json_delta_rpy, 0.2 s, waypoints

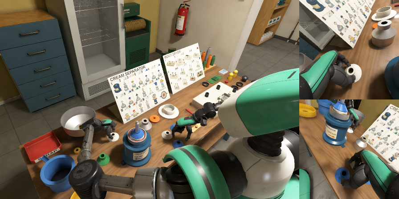R 434 -27 800, -20 17 -96, 64 76 0, 37, tips 16 11 124, 15 83 125, 6 43 74, -10 40 66, -22 39 59. L 607 310 756, -11 -24 -97, -90 43 0, 18, tips 15 -24 124, 15 -68 125, 6 -44 67, -10 -41 60, -21 -40 54. Camera -80 401 1586, 70 -31 -64, -36 -93 6

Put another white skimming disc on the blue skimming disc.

{"right": {"position": {"x": 0.4, "y": 0.1, "z": -0.1}, "thumb": {"thumb_x": -0.8, "thumb_y": -0.6, "thumb_z": 0.0}, "index": {"index_x": 0.1, "index_y": 0.2, "index_z": -0.2}, "middle": {"middle_x": 0.0, "middle_y": 0.0, "middle_z": 0.1}, "ring": {"ring_x": 0.0, "ring_y": -0.1, "ring_z": 0.0}, "little": {"little_x": 0.2, "little_y": 0.0, "little_z": 0.0}}, "left": {"position": {"x": -0.1, "y": 0.6, "z": 1.9}, "rotation": {"roll": 0.1, "pitch": 0.1, "yaw": 0.0}, "grip": 0.02, "thumb": {"thumb_x": 0.1, "thumb_y": -5.3, "thumb_z": -0.7}, "index": {"index_x": 0.4, "index_y": 5.1, "index_z": -0.9}, "middle": {"middle_x": 0.0, "middle_y": -0.2, "middle_z": -0.3}, "ring": {"ring_x": -0.1, "ring_y": -0.2, "ring_z": -0.6}, "little": {"little_x": 0.5, "little_y": 0.3, "little_z": 0.4}}}
